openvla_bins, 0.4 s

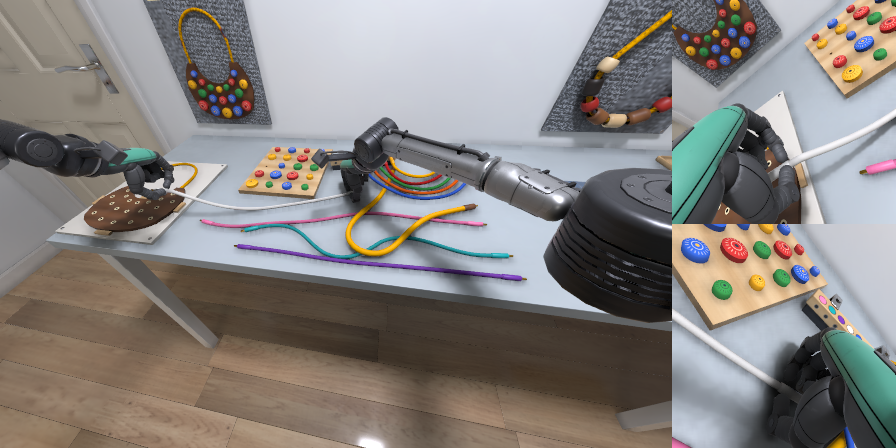R 39 -74 631, 5 72 70, -27 -66 70, 7, tips 17 31 106, 18 62 107, 6 43 74, -10 40 66, -21 39 60. L -382 -73 541, 7 61 79, -14 79 -59, 0, tips 18 -36 109, 19 -55 108, 7 -45 63, -10 -43 56, -22 -42 51. Base. Head 10 27. Camera 380, -5 -72 -69

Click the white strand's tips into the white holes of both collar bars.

128 128 128 128 128 128 0 128 133 128 129 123 128 128 128 128 128 128 128 128 128 128 128 128 128 128 128 128 0 128 128 128 128 128 128 128 128 128 128 128 128 128 128 128 128 128 128 128 128
